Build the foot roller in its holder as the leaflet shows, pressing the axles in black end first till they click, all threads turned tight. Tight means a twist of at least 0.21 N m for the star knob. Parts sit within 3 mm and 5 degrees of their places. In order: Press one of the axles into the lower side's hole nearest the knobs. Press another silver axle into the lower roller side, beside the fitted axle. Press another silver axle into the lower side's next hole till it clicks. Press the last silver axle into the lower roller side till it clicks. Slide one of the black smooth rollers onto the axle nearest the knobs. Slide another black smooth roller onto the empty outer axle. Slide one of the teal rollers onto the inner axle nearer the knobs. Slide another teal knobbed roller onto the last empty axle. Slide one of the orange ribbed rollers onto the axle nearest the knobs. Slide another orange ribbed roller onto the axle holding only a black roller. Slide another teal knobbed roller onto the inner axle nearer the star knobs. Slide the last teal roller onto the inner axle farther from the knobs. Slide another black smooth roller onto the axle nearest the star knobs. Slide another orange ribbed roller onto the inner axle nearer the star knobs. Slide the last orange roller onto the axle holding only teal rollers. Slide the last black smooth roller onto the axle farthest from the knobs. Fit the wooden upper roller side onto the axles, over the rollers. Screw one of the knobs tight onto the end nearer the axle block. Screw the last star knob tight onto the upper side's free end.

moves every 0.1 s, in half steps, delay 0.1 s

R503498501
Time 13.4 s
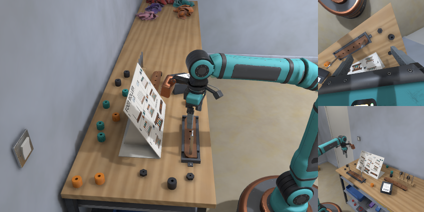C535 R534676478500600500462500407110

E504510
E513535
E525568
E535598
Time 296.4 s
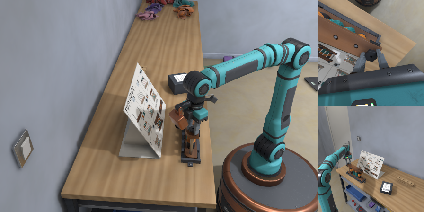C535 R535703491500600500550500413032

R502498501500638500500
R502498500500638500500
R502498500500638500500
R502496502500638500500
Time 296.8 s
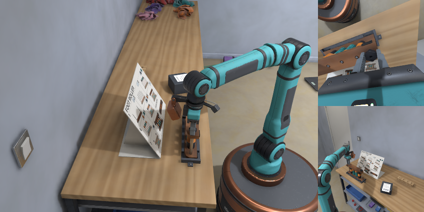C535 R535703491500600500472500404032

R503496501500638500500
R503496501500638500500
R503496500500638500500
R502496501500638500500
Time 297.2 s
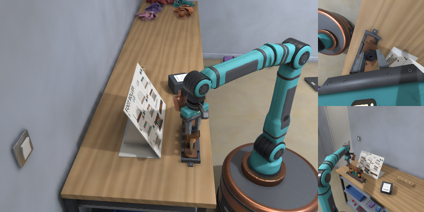C535 R535703491500600500411500454032

R502496501500638500500
R502496500500638500500
R502496502500638500500
R502498502500630500500
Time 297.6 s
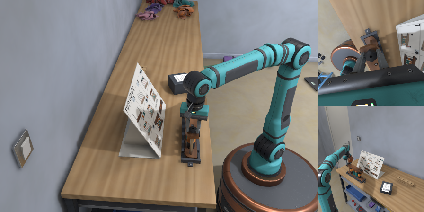C535 R535703491500600500405500532032

R503496501500592500500
R503496500500550500500
hold
hold
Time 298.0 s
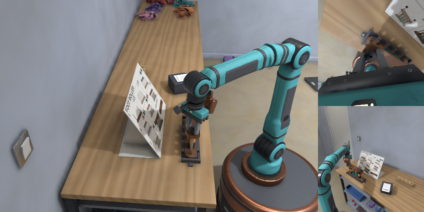C535 R535703491500600500432500574032

hold
hold
R504496501500500500510
hold
hold
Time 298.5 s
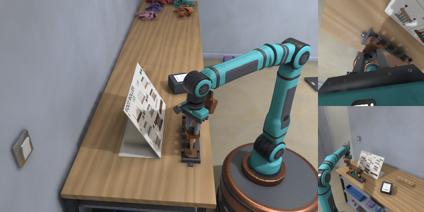C535 R535703491500600500433500574042

R501498501
R501498501500476500500
R501498501500432500500
R501498501500394500500
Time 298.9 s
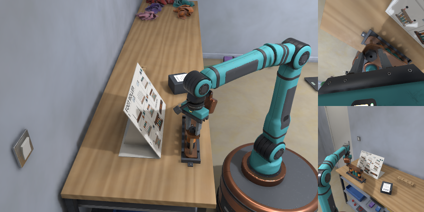C535 R535703491500600500428500570042

R503498500500372500500
R503498501500364500500
R503496501501362502500
R502496502500362502500
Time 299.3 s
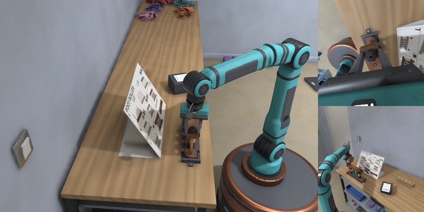C535 R535703491500600500400500504042

R504496502500362502500
R504498501500362500500
R504498502500364500500
R502498501500364500500
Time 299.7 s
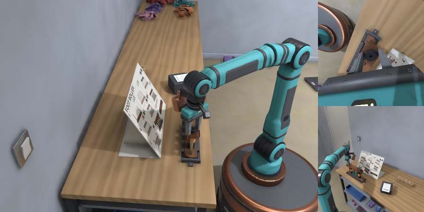C535 R535703491500600500428500430042

R503496500500362500500
R503496501500362500500
R503496501500362500500
R502498502500362500500
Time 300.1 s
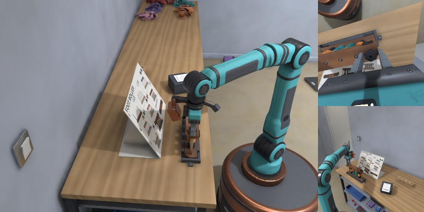C535 R535703491500600501500501400042

R502498502500362500500
R504498501500362500500
R503496502498364499500
R504496501498364499500
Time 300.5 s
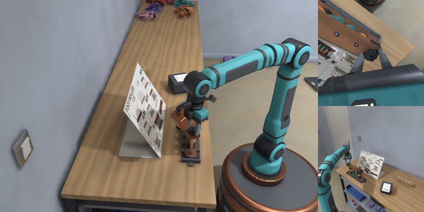C535 R535703491500600501572501431042

R501496502500364500500
R503498501500362500500
R502498501500362500500
R502498500500362500500
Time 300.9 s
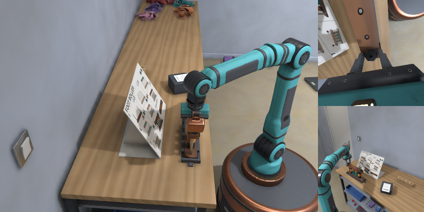C535 R535703491500600500600500504042

R502496500500362500500
R502496501500362500500
R503496502500362500500
R503498503500386500500
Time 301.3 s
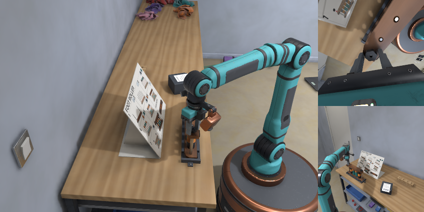C535 R535703491499600500566500575042

R503498500500430500500
hold
hold
hold
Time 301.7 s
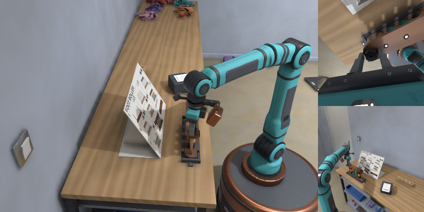C535 R535703491500600500531500595042

hold
R503498501500500500460
R503498501500500500460
R503496501500500500461
hold
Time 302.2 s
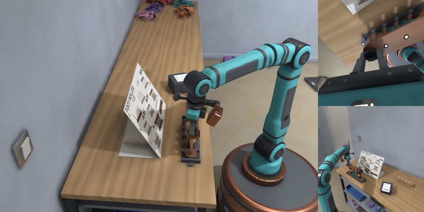C535 R535703491500600500531500595032

R503496501500508500500
R503496501500544500500
R503498501500588500500
R503498501500620500500
R503498501500632500500
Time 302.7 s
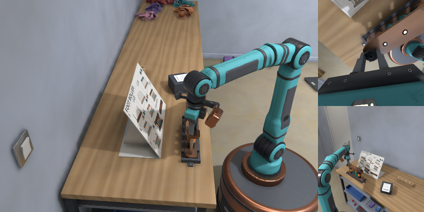C535 R535703491500600500550500586031

R503498500500636500500
R503498502500638500500
R504498502500638500500
R504496501500638500500
